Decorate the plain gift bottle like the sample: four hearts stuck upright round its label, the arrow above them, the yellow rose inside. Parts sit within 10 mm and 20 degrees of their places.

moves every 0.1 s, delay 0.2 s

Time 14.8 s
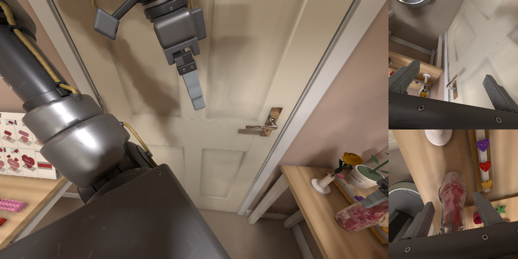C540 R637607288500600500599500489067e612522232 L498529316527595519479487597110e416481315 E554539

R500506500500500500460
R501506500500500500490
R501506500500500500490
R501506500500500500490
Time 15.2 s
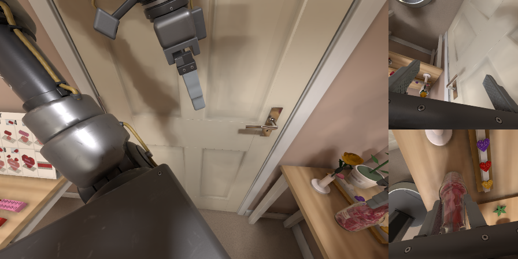C540 R637607288500600500599500489037e612522232 L498529316527595519479487597110e416481315 E554539

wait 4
R500500500
R500494500
R500485500
R499475500
R494467499500502500500
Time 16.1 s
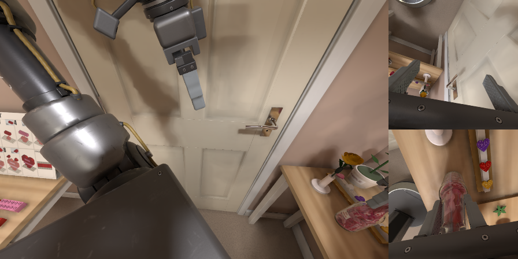C540 R637606288500600500599500489037e611522231 L498528316526595519480487597110e416481314 E554539

R488463497500504500500
R477463496501508501500
R466468494502512502500
R455474492503516502500e504477472
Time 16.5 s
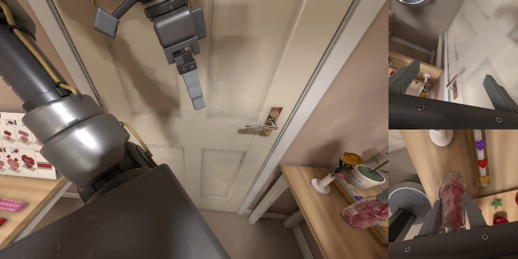C540 R635595288500600500599500487037e609515230 L498528316526595519479487597110e416481314 E554539

R450480491504518502500e504479471
R446483491504520503500e505484473
R445485491504521504500e506490477
R446485492504521504500e505493482
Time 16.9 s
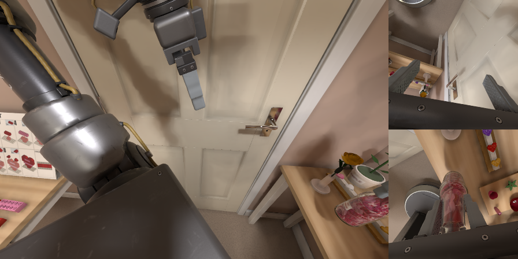C540 R620585285499600504595502468037e609506221 L498529316526595519480487597110e416481314 E554539

R448484492504521503500
R453484493504518503500
R458485494504515503500
R465488496503511503500
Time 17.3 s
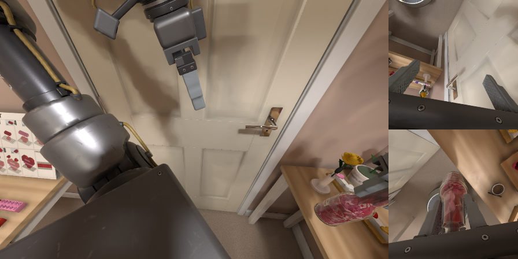C540 R599579282497599510582508444037e611503213 L498529316526595518480487597110e416481314 E554539

R473491497501508502500
R483495499
hold
hold
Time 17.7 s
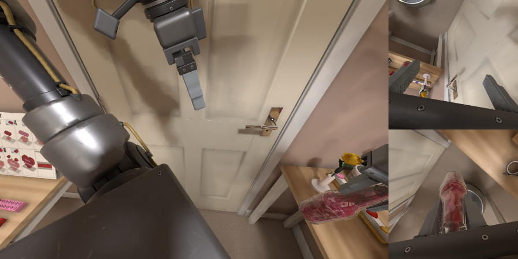C540 R585575280496599515572513432037e610501212 L498529316526595519479487597110e416481314 E554539

hold
hold
R500499499501500500500 B500500496
B499500489
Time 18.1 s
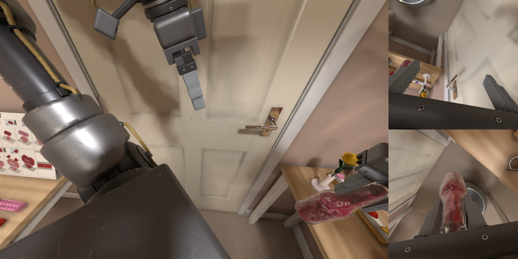C540 R584574280496599515571513431037e610500212 L498529316526595519479487597110e416481314 E554539

B497500479
R501500499 B496500470
B496500462
B495500455
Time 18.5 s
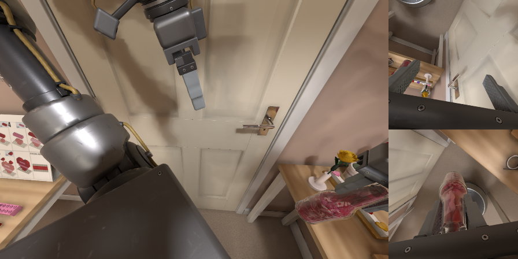C540 R584574280496599515571514431037e610500211 L498529316526595518479487597110e416481314 E554539

L501500500 B494500447
R500499499 B493500441
B493500434
B492501429
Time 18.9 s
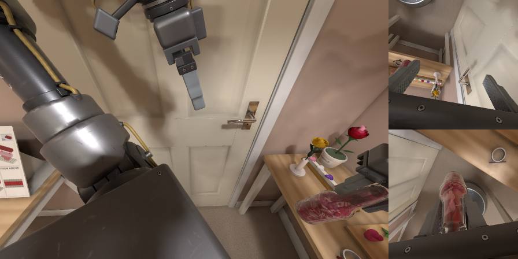C540 R584574280496599515571514431037e610500211 L498529316526595518479487597110e416481314 E554539

L501500499 B492501424
B491501421
R500499499 B491501417
B490501416
